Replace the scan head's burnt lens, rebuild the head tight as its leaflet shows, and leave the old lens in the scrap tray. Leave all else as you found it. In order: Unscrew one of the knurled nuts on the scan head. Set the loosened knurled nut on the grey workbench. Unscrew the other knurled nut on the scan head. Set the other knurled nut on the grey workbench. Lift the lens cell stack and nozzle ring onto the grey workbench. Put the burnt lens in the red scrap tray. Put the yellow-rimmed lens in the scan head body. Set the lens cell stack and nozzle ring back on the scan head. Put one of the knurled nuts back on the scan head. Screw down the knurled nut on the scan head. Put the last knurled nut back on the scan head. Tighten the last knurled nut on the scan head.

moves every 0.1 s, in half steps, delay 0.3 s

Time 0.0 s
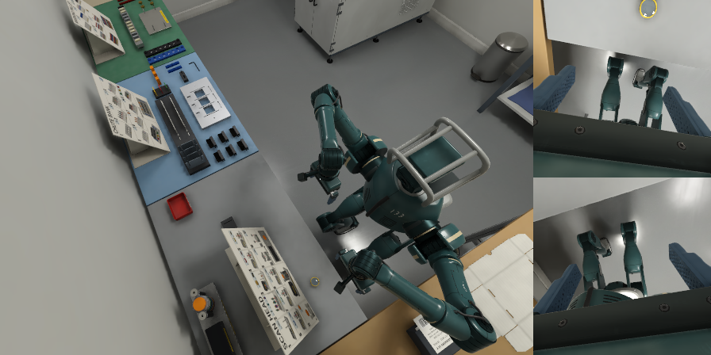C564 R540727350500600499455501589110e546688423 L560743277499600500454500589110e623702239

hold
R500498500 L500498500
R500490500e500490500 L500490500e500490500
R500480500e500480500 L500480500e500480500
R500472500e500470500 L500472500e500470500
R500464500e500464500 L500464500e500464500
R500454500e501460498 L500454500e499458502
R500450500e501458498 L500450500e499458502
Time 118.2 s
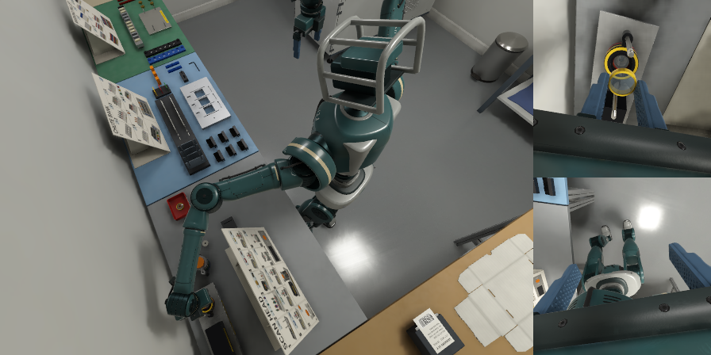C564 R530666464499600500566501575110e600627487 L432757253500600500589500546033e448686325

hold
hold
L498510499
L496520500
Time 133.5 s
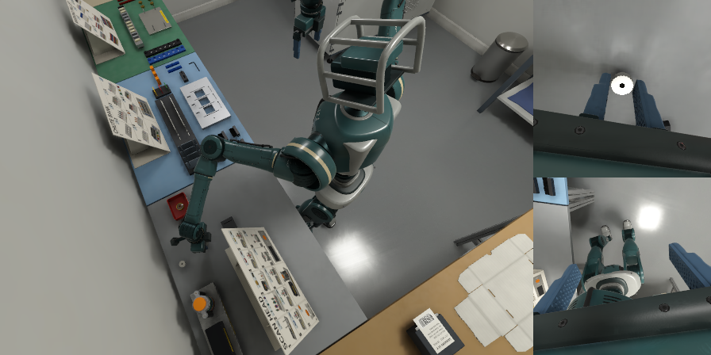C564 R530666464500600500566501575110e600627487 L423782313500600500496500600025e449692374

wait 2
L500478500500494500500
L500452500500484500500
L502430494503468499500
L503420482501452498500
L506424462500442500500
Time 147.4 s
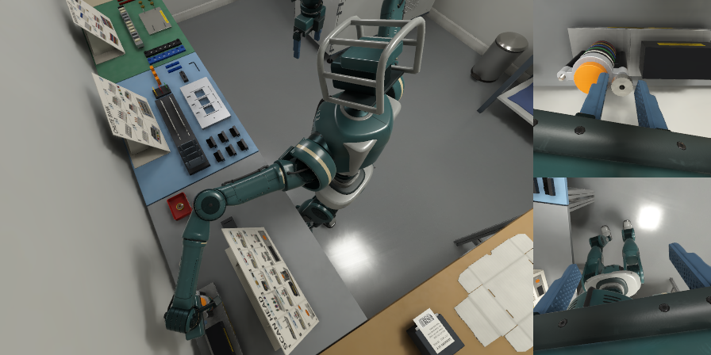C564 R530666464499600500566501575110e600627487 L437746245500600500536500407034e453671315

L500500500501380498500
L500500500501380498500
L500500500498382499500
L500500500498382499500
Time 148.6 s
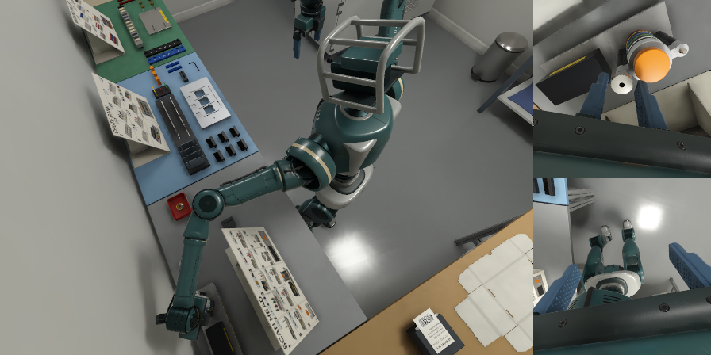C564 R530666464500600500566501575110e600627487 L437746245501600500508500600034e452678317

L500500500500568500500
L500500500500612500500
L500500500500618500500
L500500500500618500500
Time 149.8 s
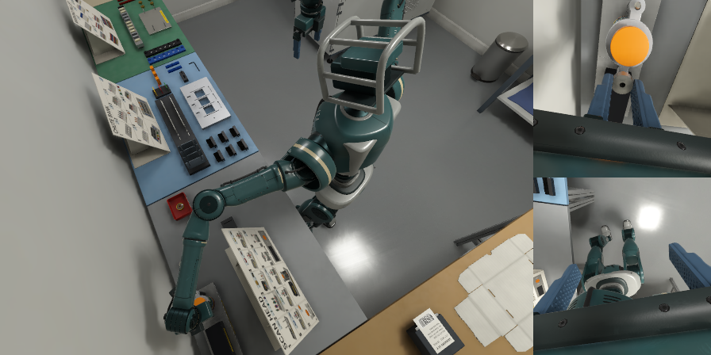C564 R530666464500600500566501575110e600627487 L437746244500600500595500532024e452675316

L503500503502618501500
L503500503502618501500
L503500503502620501500
L503500503502620501500
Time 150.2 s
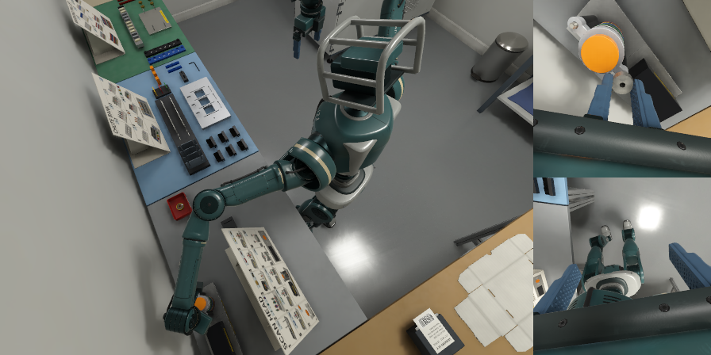C564 R530666464500600500566501575110e600627487 L436746244500600500584500445024e453673316

L504500501502618501500
L504500501502618501500
L504500501501618498500
L504500500501618498500
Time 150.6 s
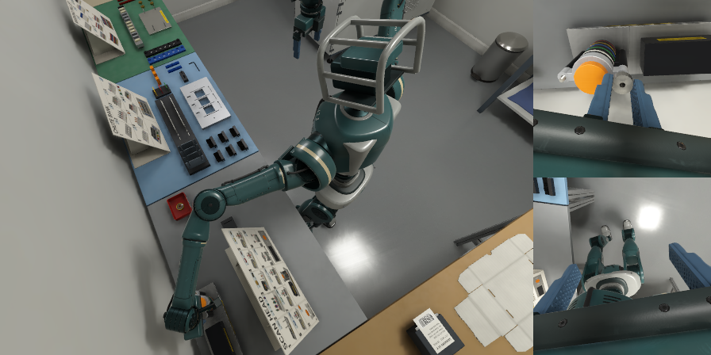C564 R530666464500600500566501575110e600627487 L436746244500600499509500400024e454670315

L503500499502618501500
L503500499502618501500
L503500499500610500500
L501500498500570500500
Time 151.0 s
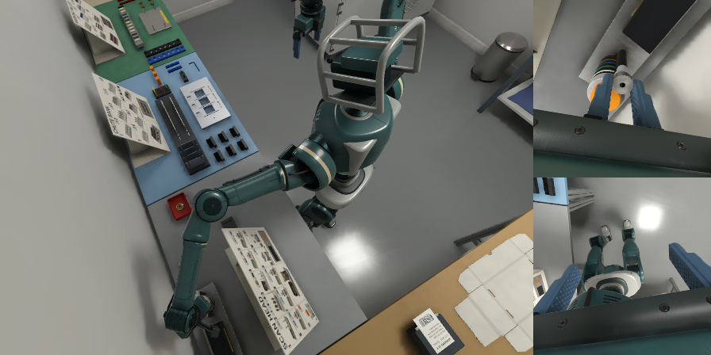C564 R530666464500600500566501575110e600627487 L436746245500600500428500430024e455667313

L501500498500526500500
hold
hold
L501500498498448499510
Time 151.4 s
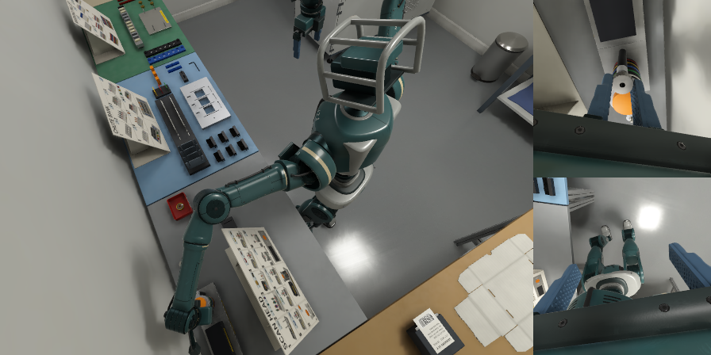C564 R530666464500600500566501575110e600627487 L436746245500600501400500497024e457665312

L501500498498398499500e488518510
L501500498498380499500
L500500500500380500500
L499500502500382500500
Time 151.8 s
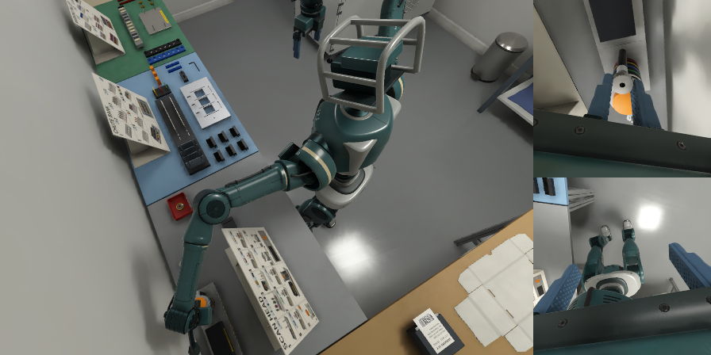C564 R530666464500600500566501575110e600627487 L436746245500600500401500485024e457665312

L500500500500382500500
L498500499500382500500
L500500500500380500500
L500500500501382498500
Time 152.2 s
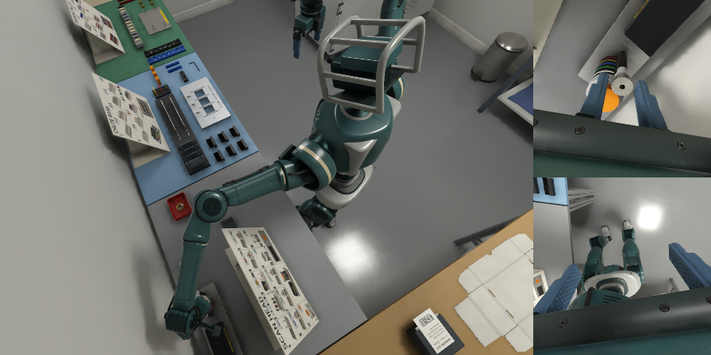C564 R530666464499600500566501575110e600627487 L437746245500600500450500413034e455669314

L500500500499382497500
L500500500498382499500
L499500502500380500500
L500500500500380500500
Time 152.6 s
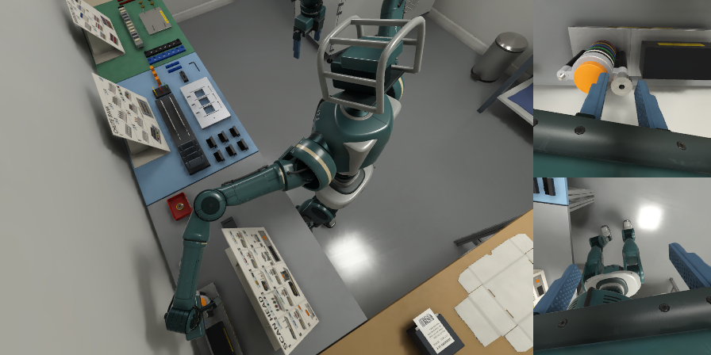C564 R530666464500600500566501575110e600627487 L437746245500600501537500407034e454671315

L500500500498382499500
L500500500500382500500
L500498500500382500500
L500500500500380500500
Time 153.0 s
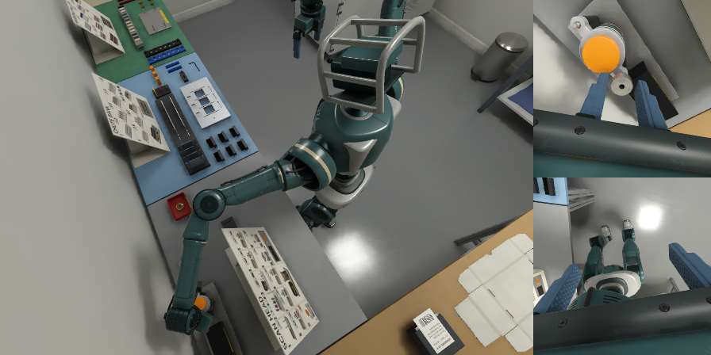C564 R530666464499600500566501575110e600627487 L437746245500600500596500471034e453674316

L500500500501382498500
L500500500501382498500
L502500501500382500500
L502500501500380500500
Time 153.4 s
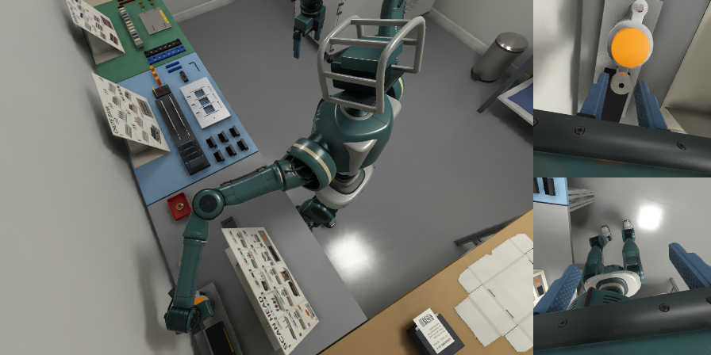C564 R530666464499600500566501575110e600627487 L437746245500600500583500556034e452676317

L500500500500382500500
L500500500500382500500
L500500500500398500485
L500500500500480500500
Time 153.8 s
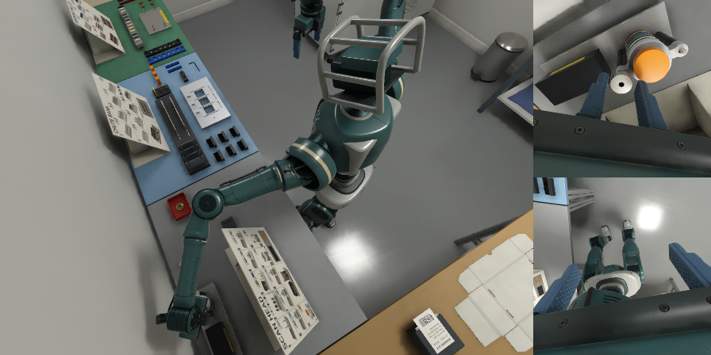C564 R530666464499600500566501575110e600627487 L437746245500600500507500600034e451678317

L500500500500570500500
L500500500500612500500
L500500500500618500500
L499500502500620500500
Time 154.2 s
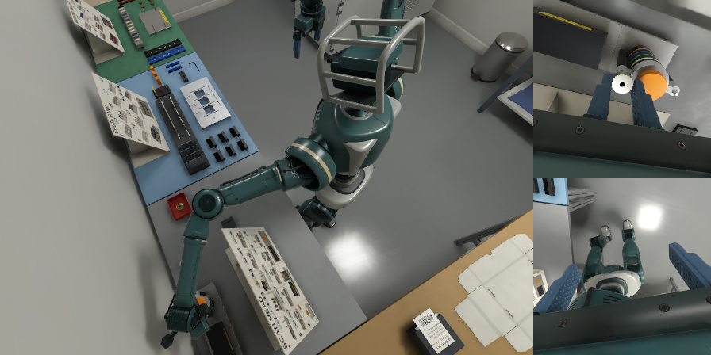C564 R530666464500600500566501575110e600627487 L437746245500600500451500587024e451678318

L499500502500620500500e500498500
L499500502500620500500
L499500504502618501500
L499500504502618501500
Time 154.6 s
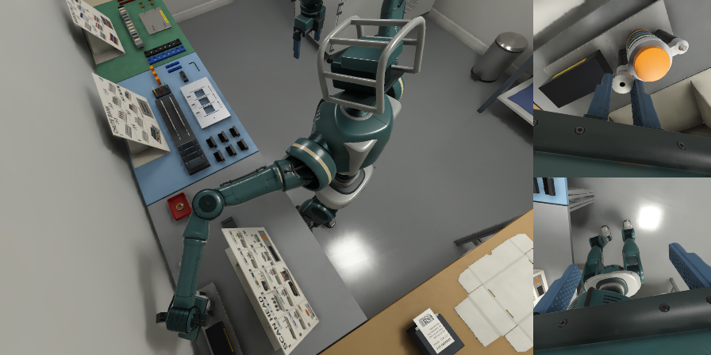C564 R530666464500600500566501575110e600627487 L437746245500600500534500594024e452677317

L500500504502620501500
L500500504502620501500
L500500504502618501500
L502500505502618501500
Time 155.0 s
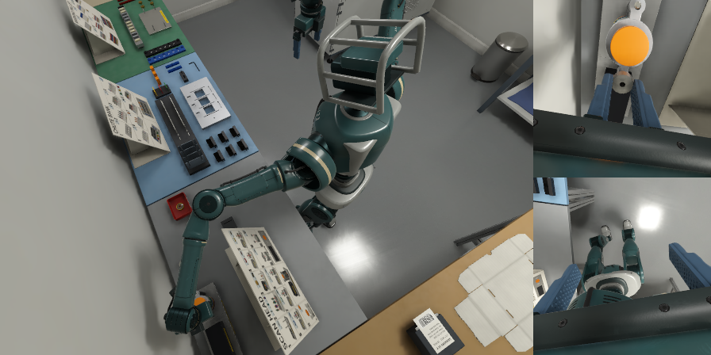C564 R530666464500600500566501575110e600627487 L437746244500600500595500532024e452676316

L502500505502618501500
L502500505502618501500
L502500505503618499500
L503500503501620498500
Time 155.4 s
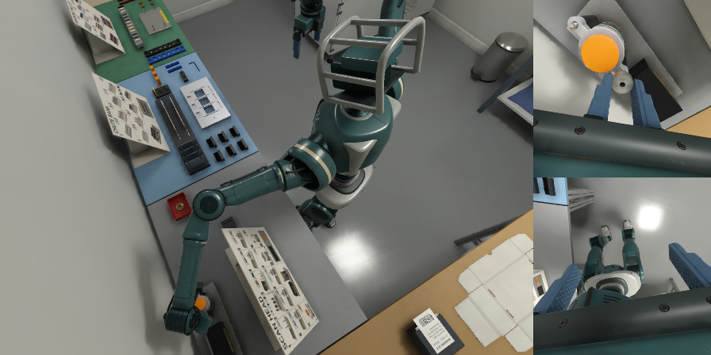C564 R530666464500600500566501575110e600627487 L436746244500600500584500445024e453673316

L503500503502620501500
L503500503502618501500
L503500503502618501500
L504500501500618500500
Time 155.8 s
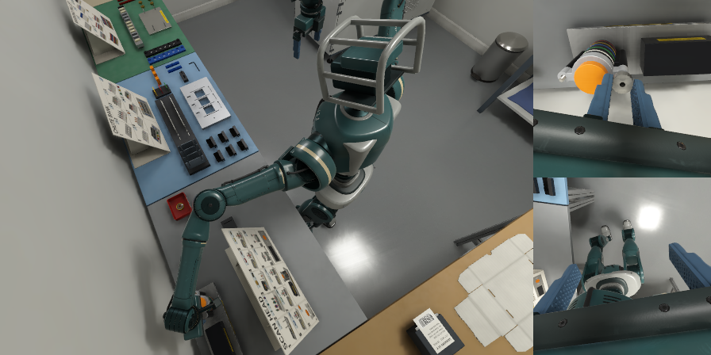C564 R530666464500600500566501575110e600627487 L436746245500600500509500400024e454671315

L502500501500618500500
L502500501500618500500e505492493
L502500501500612500500
L500500500500570500500
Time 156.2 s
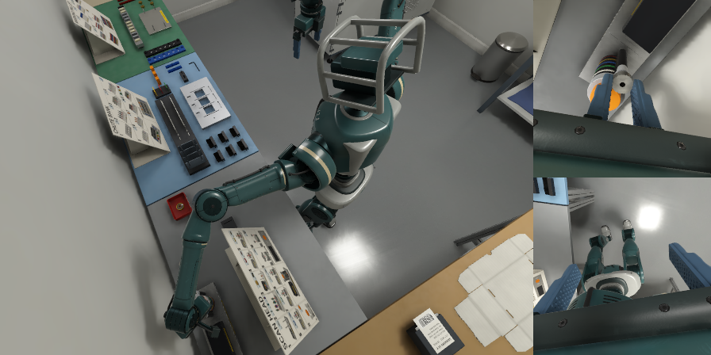C564 R530666464500600500566501575110e600627487 L436746245500600500428500430024e455667314

L500500500500526500500
hold
hold
hold
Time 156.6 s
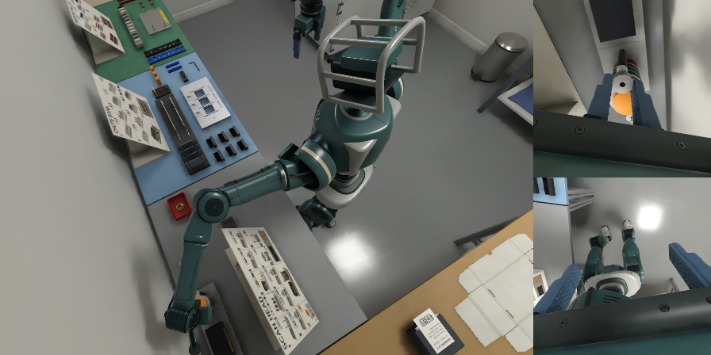C564 R530666464500600500566501575110e600627487 L436746245500600500400500497024e456665313

hold
hold
L498500499
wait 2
L498500499500450500510
L499500497501400498500
L501500498501382498500
L502500501500380500500
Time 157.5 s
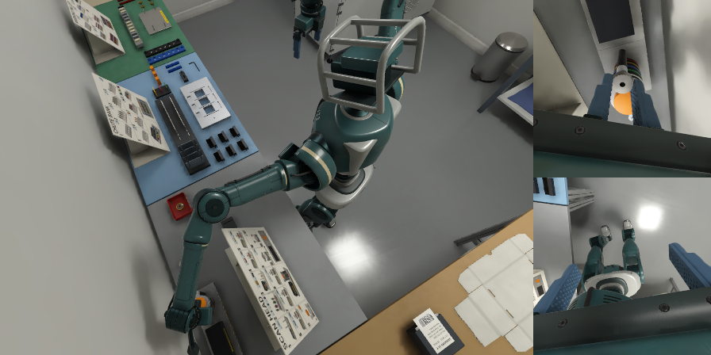C564 R530666464499600500566501575110e600627487 L436746245500600500400500499024e456665312

L502500501500380500500
L500500500500382500500
L500502500498382499500
L500500500499382497500
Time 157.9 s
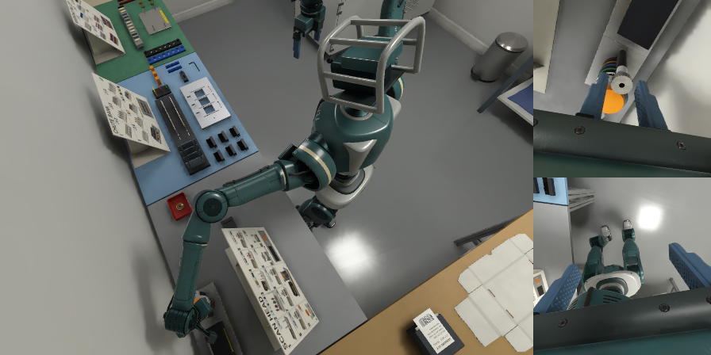C564 R530666464500600500566501575110e600627487 L436746245500600500432500426034e455668314

L500500500501382498500
L500500500500380500500
L500500500500380500500
L500500500498382499500
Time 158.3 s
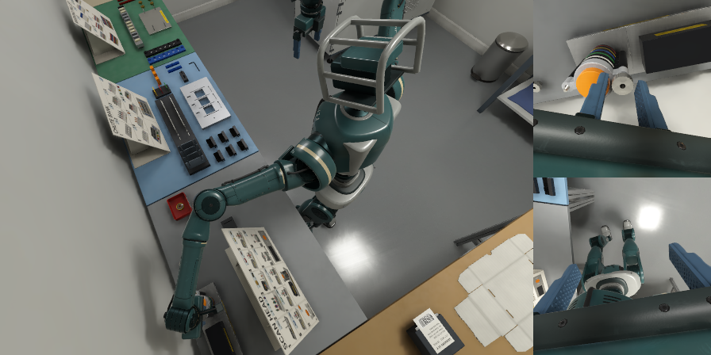C564 R530666464500600500566501575110e600627487 L436746245500600500515500401034e454671315

L501500498498382499500
L500500500500382500500
L500500500500382500500
L502500501501382498500
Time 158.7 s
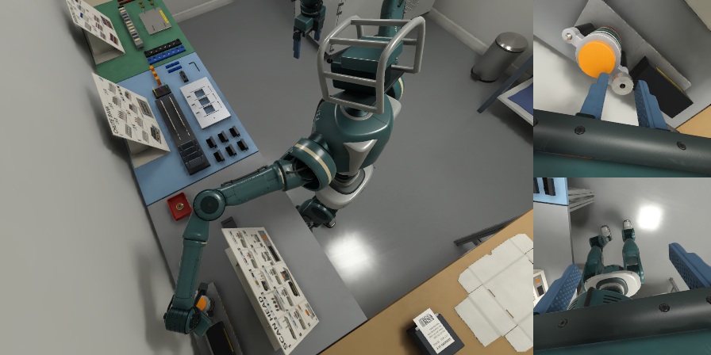C564 R530666464499600500566501575110e600627487 L436746245500600500587500450034e453673316

L500498500500380500500
L501500498500380500500
L500500500500382500500
L500500500501382498500
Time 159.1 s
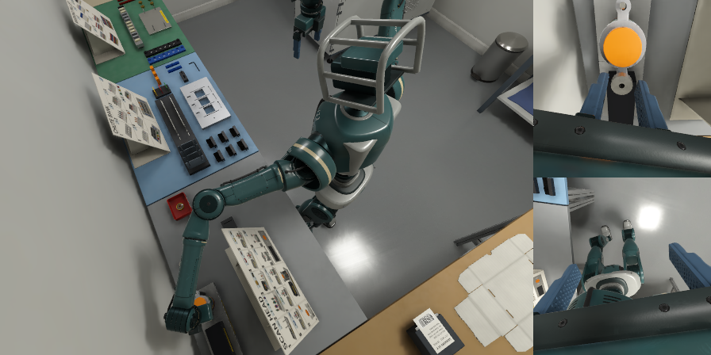C564 R530666464499600500566501575110e600627487 L437746245500600500593500536034e452676316

L500500500501382498500
L500500500500380500500
L500500500500380500500
L500500500500398500481
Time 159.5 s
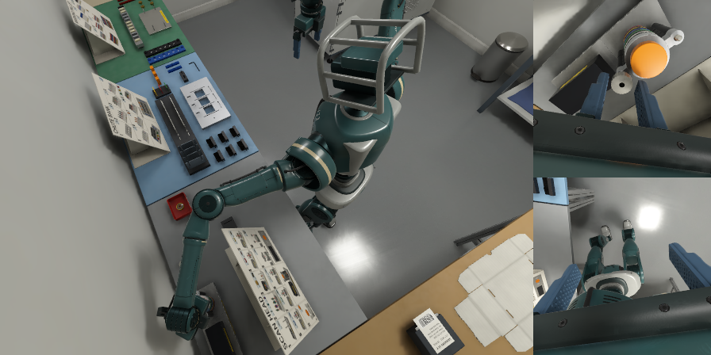C564 R530666464500600500566501575110e600627487 L437746245500600500530500595034e452677317

L500500500500482500500
L500500500500570500500
L500500500500612500500
L500500500500618500500
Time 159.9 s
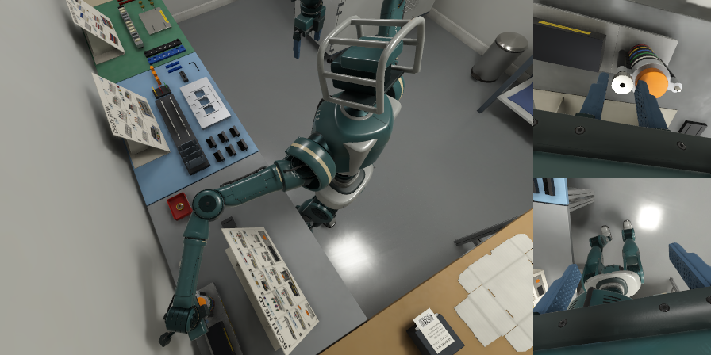C564 R530666464500600500566501575110e600627487 L437746245500600500448500585032e451679317

L500500500500618500500e500498500
L500500500500620500500
L500500500500618500500
L500500500502618501500
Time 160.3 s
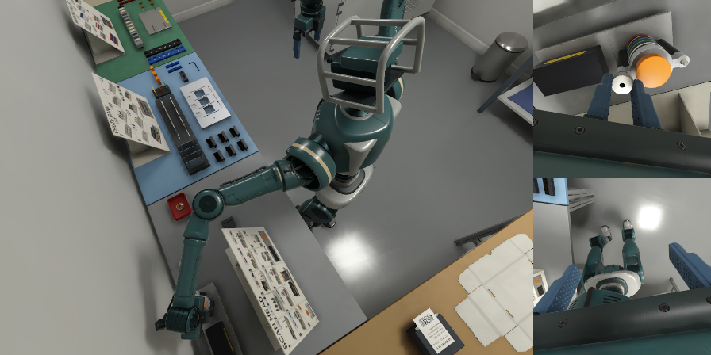C564 R530666464500600500566501575110e600627487 L437746245500600500513500599024e452677317

L499500502502620501500
L499500502500620500500
L499500502499618502500
L499500502502618501500
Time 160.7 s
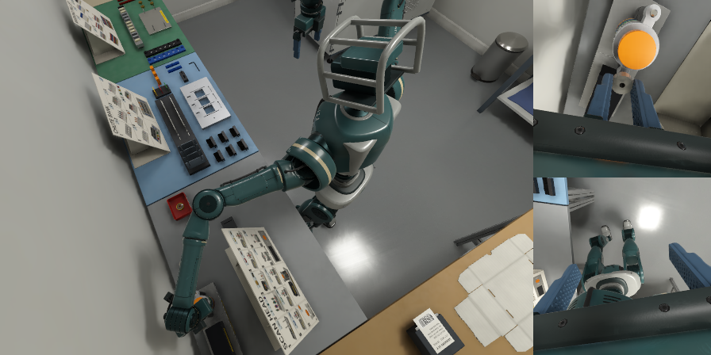C564 R530666464500600500566501575110e600627487 L436746245500600500585500552024e452676316

L499500502502620501500
L501500503502620501500
L501500503501620503500
L501500503502618501500
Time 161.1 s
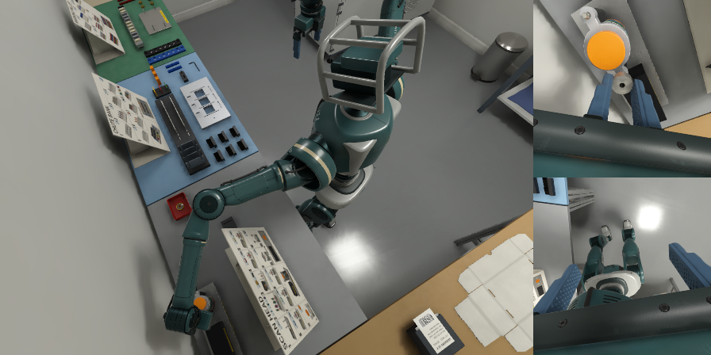C564 R530666464500600500566501575110e600627487 L436746245501600500594499466024e453674316

L501500503502618501500
L501500503502618501500
L499500502502620501500
L499500502502620501500e505492493
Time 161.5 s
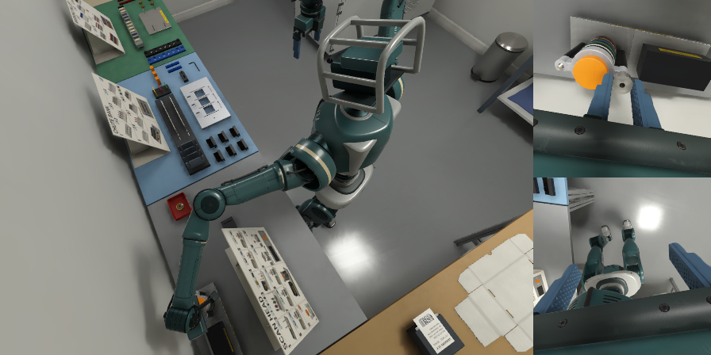C564 R530666464500600500566501575110e600627487 L436746245500600499532499405024e453671315

L499500502503620499500
L499500502503614499500
L499500502502588501500
L499500502502558501500
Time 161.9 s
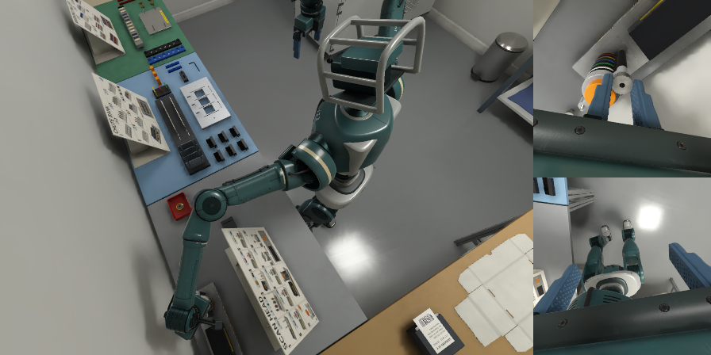C564 R530666464500600500566501575110e600627487 L436746245500600499446499416024e455669314

L500500500500484500500
hold
hold
hold
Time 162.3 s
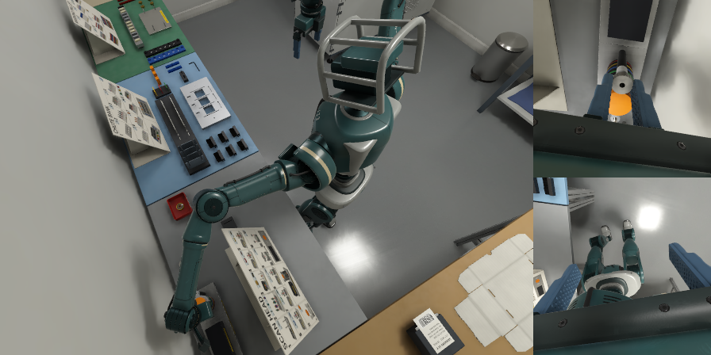C564 R530666464499600500566501575110e600627487 L436746245500600500406500466024e456667313

hold
L500500500500498500516
hold
L500498500
hold
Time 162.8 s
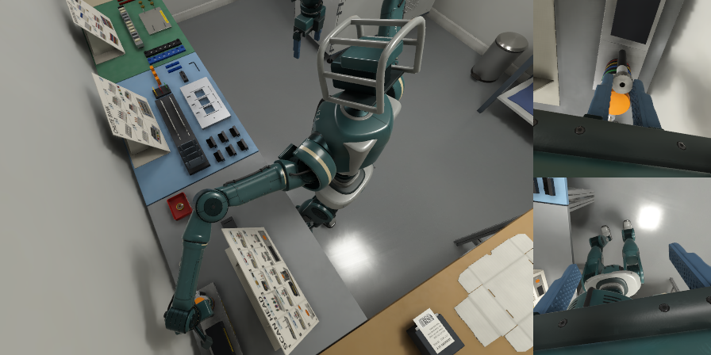C564 R530666464500600500566501575110e600627487 L436746245500600500412500452024e455667313

hold
hold
L500476500500492500500
L500450500500478500500
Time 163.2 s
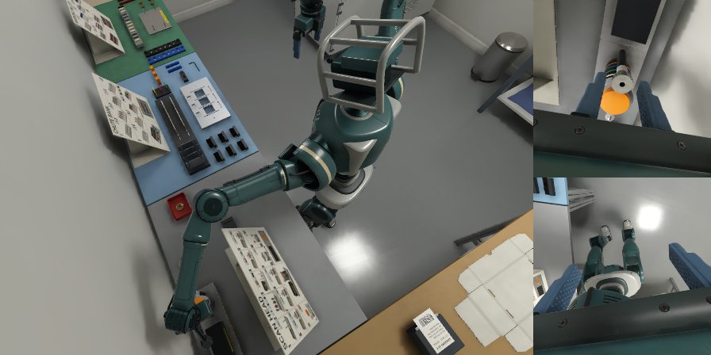C564 R530666464500600500566501575110e600627487 L436746245500600500413500452040e455667313

L499436508500456500500
L498438521500434500500
L494466543500424500500
L491500563500420500500
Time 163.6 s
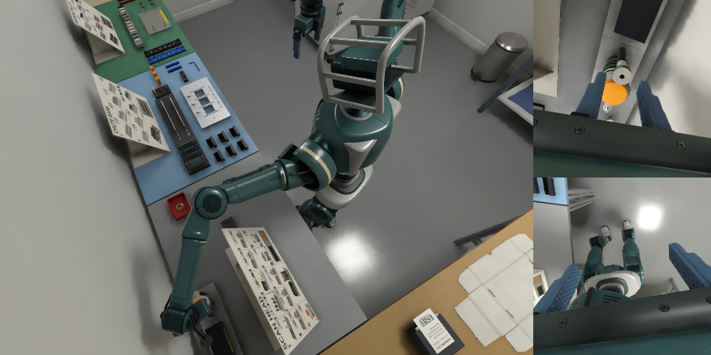C564 R530666464500600500566501575110e600627487 L436739245500600500419500441040e455665315

L489528579500420500500
L486544587501422498500
L481550585501422498500
L472552579500420500500
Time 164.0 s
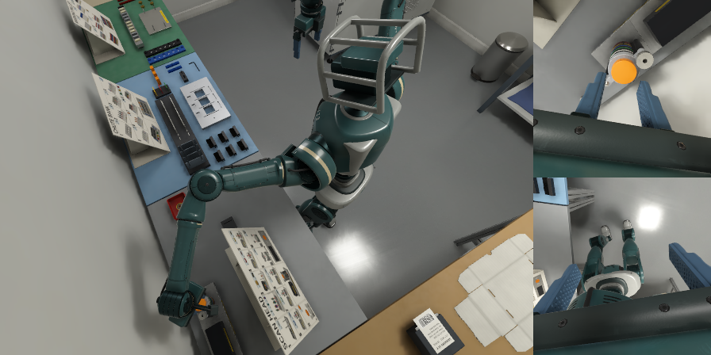C564 R530666464500600500566501575110e600627487 L435734256499600499464499407040e452661325

L462552571500420500500
L450550562500422500500
L437550553500422500500
L427550545500420500500
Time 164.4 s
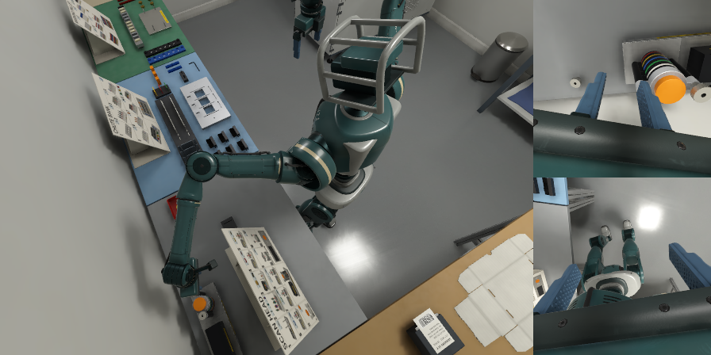C564 R530666464500600500566501575110e600627487 L430745274500600499523499403040e447664341

L421550538500420500500
L416552534500420500500
L427556528500422500500
L443560521499426502500
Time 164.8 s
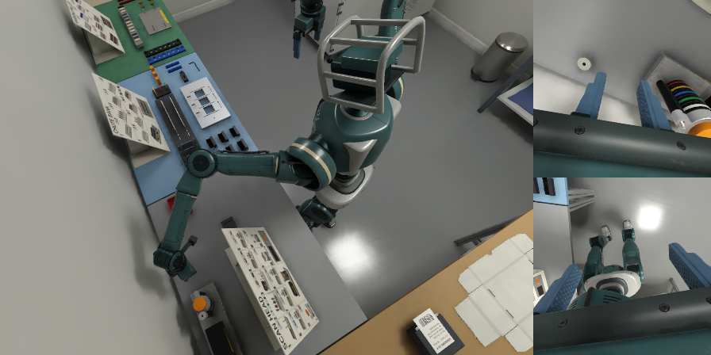C564 R530666464499600500566501575110e600627487 L415757285500600499574499432040e445674349

L466556511499440502500
L489546502499458502500
L498526499499478502500
hold
